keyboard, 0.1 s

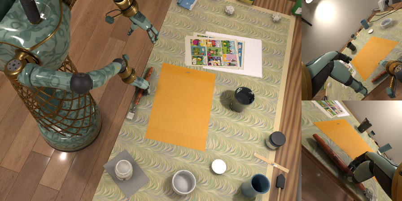R 31 1194 619, 0 100 0, 95 0 -31, 13, tips 13 25 104, 18 52 105, 3 51 105. L 22 925 706, 0 100 0, -95 0 31, 81, tips 13 10 103, 18 -89 104, 3 -89 105. Camera 1970, 5 90 43, 100 -6 0

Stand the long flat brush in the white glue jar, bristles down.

R> r10 x13
